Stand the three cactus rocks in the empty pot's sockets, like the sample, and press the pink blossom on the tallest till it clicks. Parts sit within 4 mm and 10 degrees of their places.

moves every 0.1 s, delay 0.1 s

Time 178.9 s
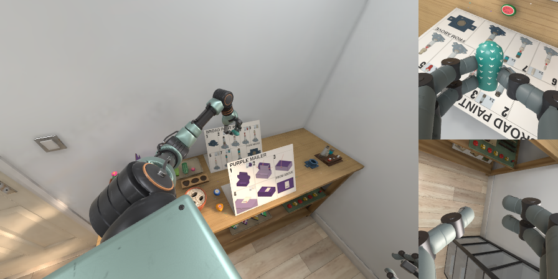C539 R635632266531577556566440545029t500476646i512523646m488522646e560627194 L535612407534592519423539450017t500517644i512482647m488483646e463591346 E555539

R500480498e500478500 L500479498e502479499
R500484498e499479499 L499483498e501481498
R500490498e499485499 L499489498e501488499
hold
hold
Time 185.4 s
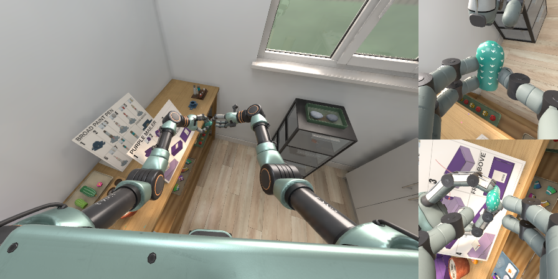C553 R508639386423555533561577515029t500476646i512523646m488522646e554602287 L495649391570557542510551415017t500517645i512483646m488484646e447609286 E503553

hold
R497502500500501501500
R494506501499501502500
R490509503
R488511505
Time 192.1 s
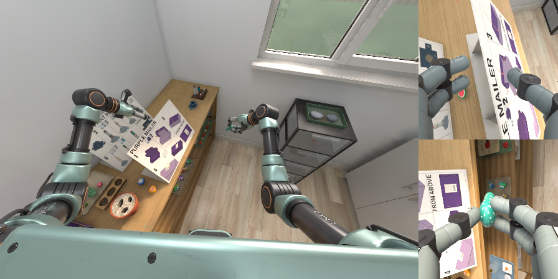C553 R533641376456580540576557470010t500484645i512510646m488512646e556613275 L413617374529581552587500451039t500529645i512473647m488472646e391601271 E503553

R519498490496508495500 L457511477490482501500
R517498490496507495500 L459515475490483500500
R516498491496507496500 L459519473490483500500
R514498492497506497500 L460523471490483500500
R512499493497505497500 L462526470489483499500
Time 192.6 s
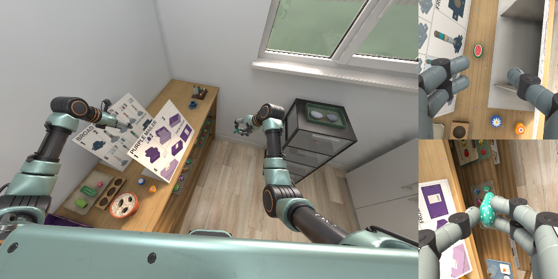C553 R542640372467586539575549456010t500484645i512510646m488512646e557614273 L391626361514589543598494481039t500529645i512473647m488472646e377592259 E503553

R509499495498504498500 L464529469489483498500
R507498496499503498500 L465531467489483498500
R504499497499502499500 L466531466490483498500
R502499498 L467531465490483498500
L469531465490483498500
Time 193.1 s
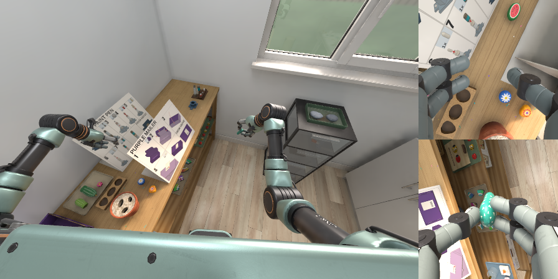C553 R544640371471588538574546451010t500484645i512510646m488512646e557614273 L372642345507596529599489513039t500529645i512473647m488472646e369584249 E503553

L470531464491483498500
L471529464492482498500
L472528463492482498500
L473526463492482498500
L473526462493481498500
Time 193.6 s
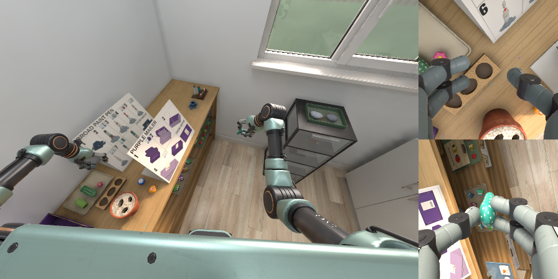C553 R544640371471588538574546451010t500484645i512510646m488512646e557614273 L357658327504599515589490545039t500529645i512473647m488472646e366578242 E503553

L473524463493481498500
L474522463494481499500
L475521462494481500500
L476519463495481500500
L476518463495481500500
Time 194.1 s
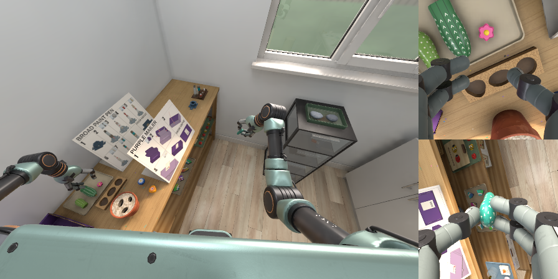C553 R544640371471588538574546451010t500484645i512510646m488512646e557614273 L343671308502600506568494573039t500529645i512473647m488472646e365576238 E503553

L476518463496480501500
L477520464497481501500
L478523466497482502500
L484524475498487501500
L493522488499494501500
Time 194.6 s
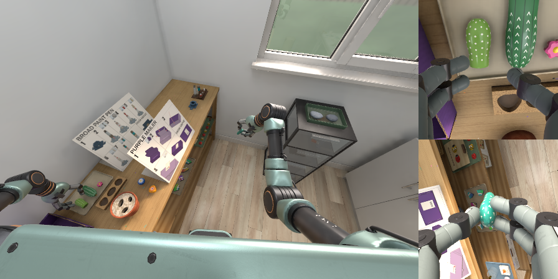C553 R544640371471588539574546451010t500484645i512510646m488512646e558614273 L331682292500600500542500591039t500529645i512473647m488472646e367581235 E503553

L499516496
L502508499
hold
hold
hold
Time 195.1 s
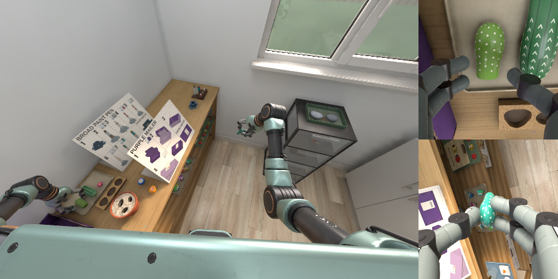C553 R544640371471588538574546451010t500484645i512510646m488512646e557614273 L330687291500600500541500591039t500529645i512473647m488472646e370586236 E503553

hold
hold
R502500499 L502498500
hold
hold
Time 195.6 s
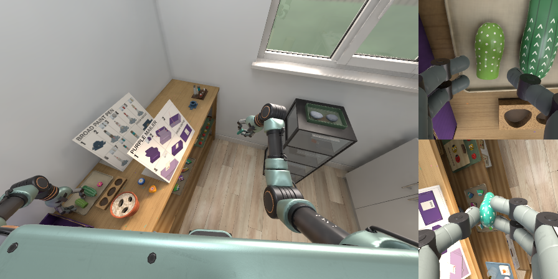C553 R545640371471588538574546451010t500484645i512510646m488512646e558614273 L330687292500600500541500591039t500529645i512473647m488472646e370586236 E503553

L501498498
hold
hold
L501503498
L501508498500501500500
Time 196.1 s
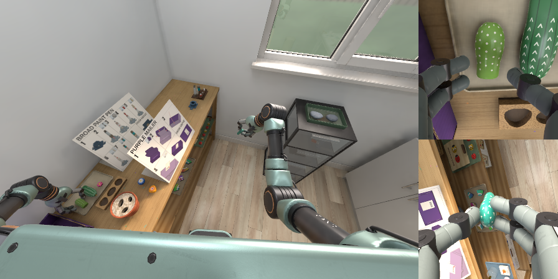C553 R545640371471588539574546451010t500484645i512510646m488512646e558614273 L330687291500600500541500591039t500529645i512473647m488472646e370587236 E503553

L502513498
L501515498
Rt500518492m500483492 L501513498
L501509499
L501504499
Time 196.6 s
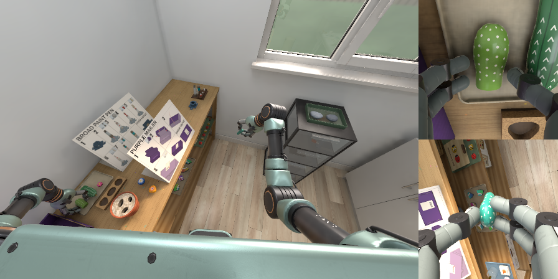C553 R545640371471588538574546451010t500484645i512510646m488512646e558614273 L331694291500600500542500591039t500529645i512473647m488472646e374593239 E503553

hold
hold
Lt500496500i500504500m500504500
Li500505500m500505500
Lt500496500i500505500
Lt500496500i500505500m500504500
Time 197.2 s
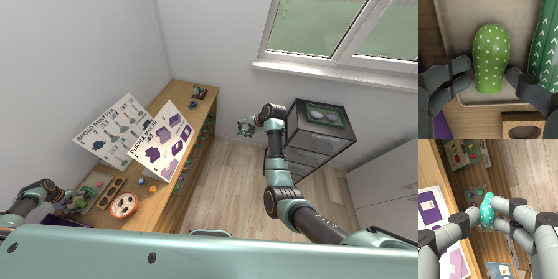C553 R545640371471588538574546451010t500484645i512510646m488512646e558614273 L330695291500600500542500591033t500526645i512476647m488476646e374594240 E503553

R501499499 Lt500496500i500505500m500504500
Lt500501500i500502500m500504500
Lt500501500i500500499m500505500
Lt500493498i500505498m500503499
Lt500481493i500513495m500510496
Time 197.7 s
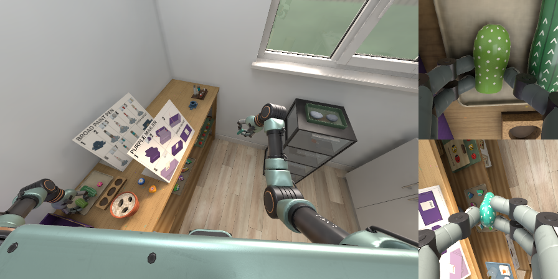C553 R545640371471588538574546451010t500484645i512510646m488512646e558614273 L330695291500600500542500591029t500525646i512479646m488480647e374594240 E503553

Lt500471488i500521493m500517493
Lt500473487i500521492m500520492
Li500521492
Lt500474488i500522492m500520492
hold
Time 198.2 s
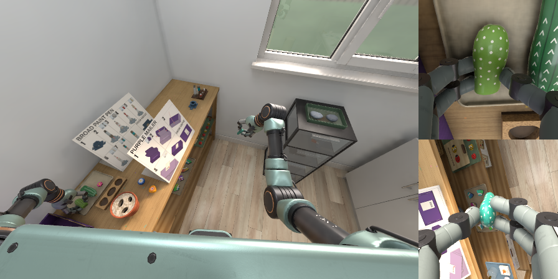C553 R545640371471588539574546451010t500484645i512510646m488512646e558614273 L330695291500600500542500591021t500519644i512482646m488482646e374594240 E503553

hold
L501489499
L502479500500501500500
L507467507500504499500
L516462516500508498500
L524461527500514497500
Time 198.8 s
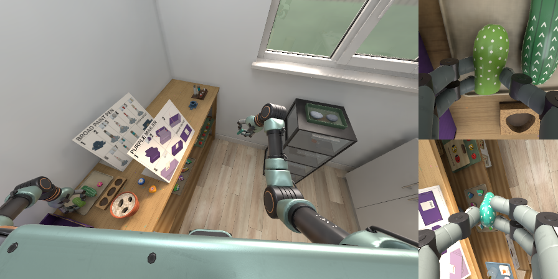C553 R545640371471588539574546451010t500484645i512510646m488512646e558614273 L332686293500600500545500589021t500519644i512482646m488482645e369584236 E503553

L530464534501518497500
L531466538502519498500
L530468537502520498500
L530467537503520498500
L531466535503520499500
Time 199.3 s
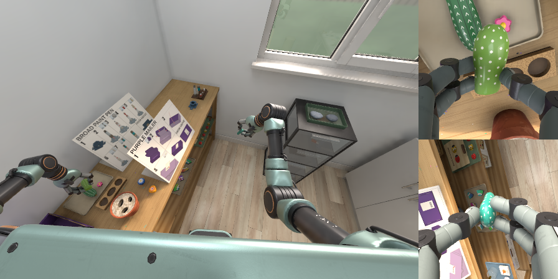C553 R545640371471588538574546451010t500484645i512510646m488512646e558614273 L347669311504600501571496570020t500519644i512482646m488482645e367580240 E503553

L531464534504520499500
L532464534505520499500
L532463534506519500500
L533463533506519500500
L534463531507519500500
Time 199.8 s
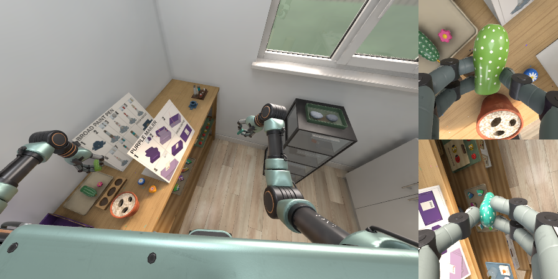C553 R545640371471588538574546451010t500484645i512510646m488512646e558614273 L362651329506600507591492542020t500519644i512482646m488482645e369583247 E503553

L535462531508519499500
L535464528508518499500
L536464528508518499500
L539466528509518499500
L540467527510517499500i500522490
